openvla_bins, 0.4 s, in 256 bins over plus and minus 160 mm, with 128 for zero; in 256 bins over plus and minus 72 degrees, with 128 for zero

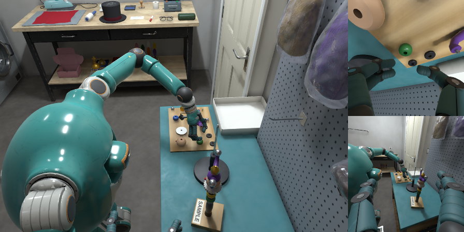R -65 232 534, 26 -57 78, 96 6 -28, 126, tips 0 -75 146, 12 74 147, -12 74 147. L 137 98 1219, 38 83 42, 51 -56 65, 40, tips 0 29 130, 12 -28 131, -12 -28 131. Base. Camera 934, -1 -76 -65

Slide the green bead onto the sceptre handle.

128 128 128 128 128 128 255 128 128 128 128 128 128 128 128 128 126 151 147 128 128 128 73 128 125 128 128 130 128 128 131 128 128 128 128
